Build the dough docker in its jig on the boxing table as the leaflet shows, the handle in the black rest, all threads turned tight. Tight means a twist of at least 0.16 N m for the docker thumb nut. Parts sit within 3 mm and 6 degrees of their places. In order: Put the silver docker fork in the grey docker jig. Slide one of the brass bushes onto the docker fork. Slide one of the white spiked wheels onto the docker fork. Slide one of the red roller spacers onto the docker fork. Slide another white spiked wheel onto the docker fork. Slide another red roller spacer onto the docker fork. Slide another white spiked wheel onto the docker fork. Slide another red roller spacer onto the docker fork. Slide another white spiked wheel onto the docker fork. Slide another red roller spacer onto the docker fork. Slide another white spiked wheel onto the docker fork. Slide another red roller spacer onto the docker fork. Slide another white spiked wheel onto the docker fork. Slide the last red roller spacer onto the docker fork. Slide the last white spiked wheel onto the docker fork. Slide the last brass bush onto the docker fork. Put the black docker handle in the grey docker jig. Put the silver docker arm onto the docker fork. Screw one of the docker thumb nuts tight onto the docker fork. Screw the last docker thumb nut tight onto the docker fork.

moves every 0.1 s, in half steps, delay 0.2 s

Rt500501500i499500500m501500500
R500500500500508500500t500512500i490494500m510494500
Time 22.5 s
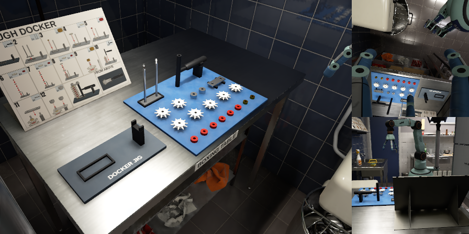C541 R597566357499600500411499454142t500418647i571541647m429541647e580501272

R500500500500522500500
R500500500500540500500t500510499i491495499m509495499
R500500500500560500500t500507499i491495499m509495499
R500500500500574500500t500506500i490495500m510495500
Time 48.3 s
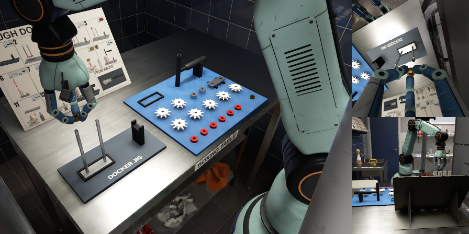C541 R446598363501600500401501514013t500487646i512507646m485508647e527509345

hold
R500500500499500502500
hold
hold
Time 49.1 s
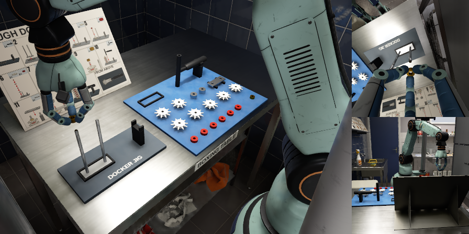C541 R445598362500600500401500514013t500487646i512507646m485508647e526509344

R504510491
R501512498
R501514503
R498516503
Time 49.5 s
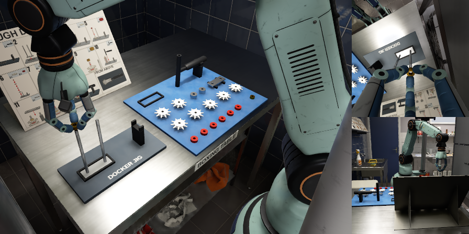C541 R446600359500600500401500514013t500487646i512507646m485508647e527509344

R499522502
R500536500
R500566500
R500590500
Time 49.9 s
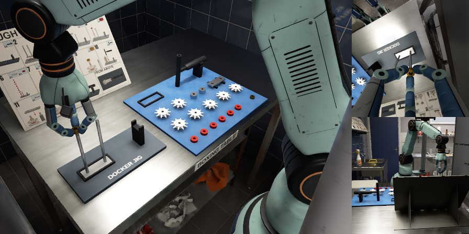C541 R446604359500600500401500514013t500487646i512507646m485508647e526509344

R500586500
R500566500
R501538498i493496497m506497498
R500510500
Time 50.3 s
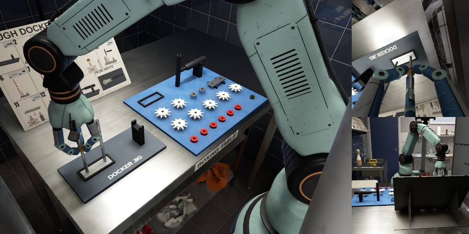C541 R446621359500600500401500514013t500487646i512507646m485508647e520513345

hold
hold
Rt500503499i495497498m505497498
R500494500t500501499i498499499m502499499
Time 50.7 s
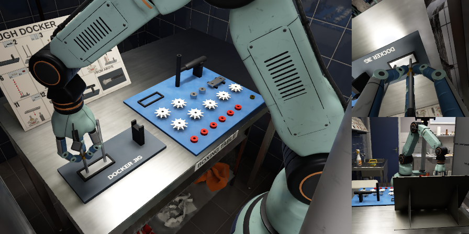C541 R446626359500600500401500514013t500487646i512507647m484508647e518515346

R500478500t500499500i501501500m499501500
R500458500t500497500i503502500m497502500
R500424500t500495500i504503500m496503500
R503396502t500484500i514508500m487508499
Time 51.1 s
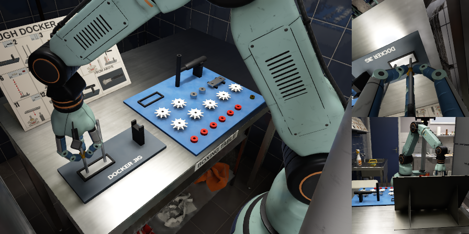C541 R446624359500600500401500514015t500486646i513507647m484509648e519514346

R519390512t500480500i517509500m486508499
R537408528t500485500m490506499
R565446554
R588484573
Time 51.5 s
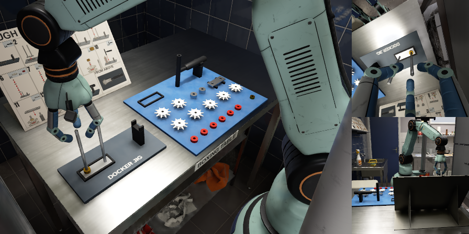C541 R448604360499600500401500514042t500471647i524514647m473515647e528509344

R600506581
R600518581
R598534577
R595546578
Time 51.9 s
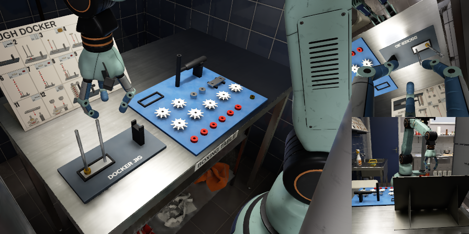C541 R465597375499600499401499514056t500464647i531518647m469518646e541503345

R590558574
R588566571
R586570570
R584572568
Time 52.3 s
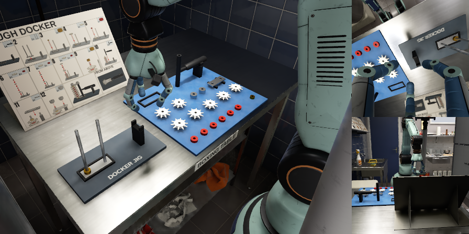C541 R485606391499600499401499514056t500464647i531518647m469518646e548502346

R578576564
R565576554
R542564534
R516544512
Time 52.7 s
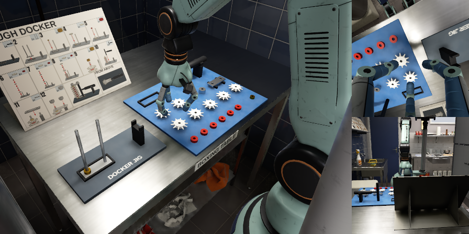C541 R503622406499600499401499514056t500464647i531518647m469518646e546504354

R503526502
R502516501
hold
hold
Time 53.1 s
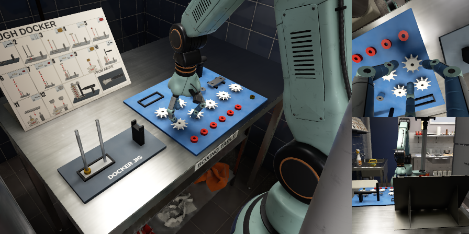C541 R509632410500600500401500515056t500464647i531518647m469518646e543507360

hold
R499510497
R499522497
R500534500
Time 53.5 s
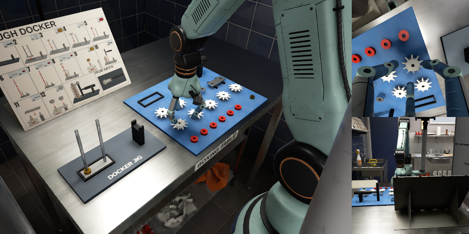C541 R509633411500600500401500515056t500464647i531518647m469518646e543507361

R500538500
R500534500500498500500
R500524500
R500512500
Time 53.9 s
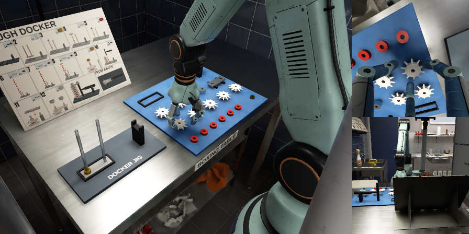C541 R509639410500600500401500515056t500464647i531518647m469518646e540509364

hold
hold
hold
Rt500512500i489494500m510494500
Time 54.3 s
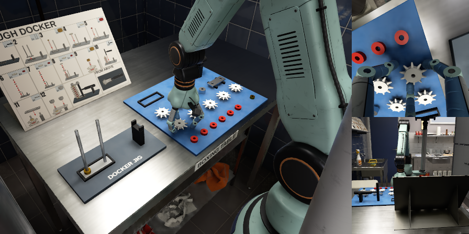C541 R509643410500600500401500514056t500464647i531518647m469518646e539511366

hold
Rt500513500i489494500m510494500
Rt500501500i497499499m502500500
Rt500501498i494497497m506498497
Rt500501498
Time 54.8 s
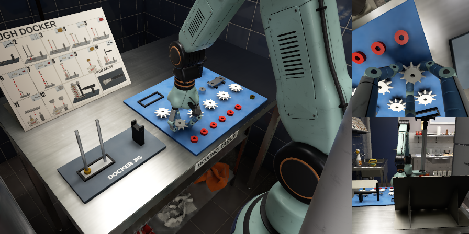C541 R509643410500600500401500514037t500476647i524513648m475514647e539511366

R500492500t500505498i492496497m509496497
R500476500
R496448495t500503500
R489416491
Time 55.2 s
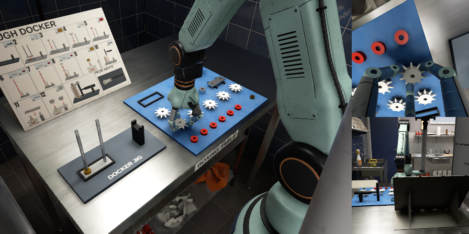C541 R509642410500600500401500514035t500477645i523512647m476513646e539510366

R467404477
R439412458
R417422444
R408426439
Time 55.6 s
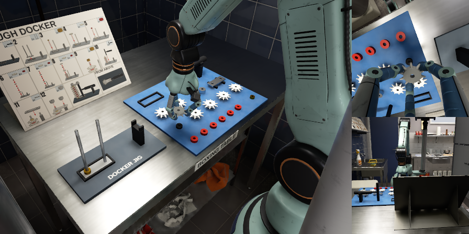C541 R506626408500600500401500514033t500479646i523512647m477512646e545505356

R408430436
R406436435
R406446435
R408460436
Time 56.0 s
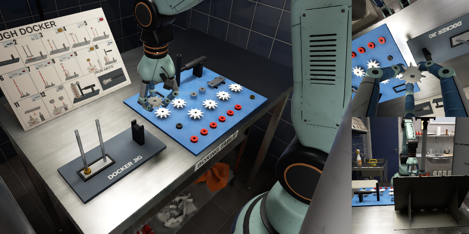C541 R487610395500600500401500514033t500479646i523512647m477512646e546502348

R405470437
R407482438
R408492439
R413498439
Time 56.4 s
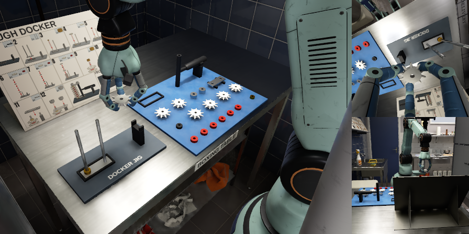C541 R467600381501600500401500514033t500479646i523512647m477512646e540504347

R426500448
R449502465
R470500481
R485500490
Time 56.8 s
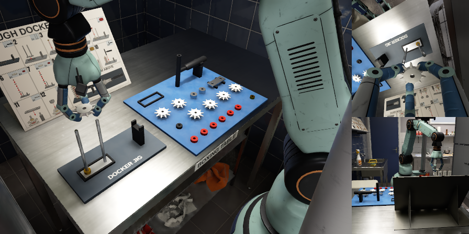C541 R449599368501600500401501513033t500479646i523512647m477512646e528509346

R493500496
hold
hold
hold
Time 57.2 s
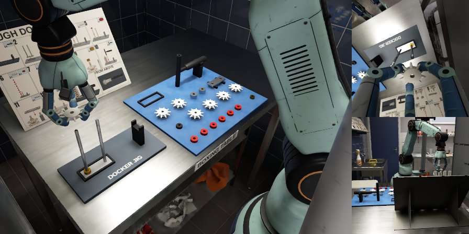C541 R444599365500600500401500514033t500479646i523512647m477512646e525510346

R505508489
R511516476
R511520472
R510520478
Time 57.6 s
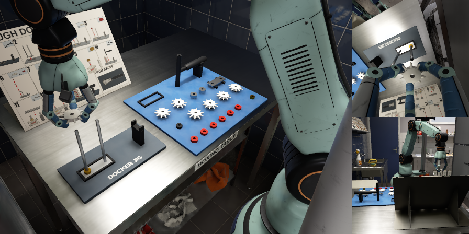C541 R445600364500600500401500513033t500479646i523512647m477512646e526510345

R506516487
R502514494
R500512500
R500514504
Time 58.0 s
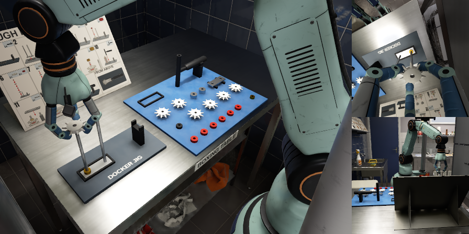C541 R447604359500600500401500513033t500479646i523512647m477512646e527509344

R500520504
R500532500
R501560498
R498582499
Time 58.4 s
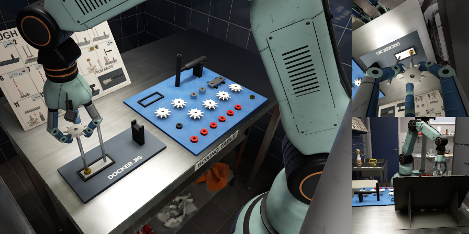C541 R447608360500600500401500514033t500479646i523512647m477512646e525510344

R497578501t500502499i496498499
R500558500i497499500
R503530499
R502508501t500501500m502499500
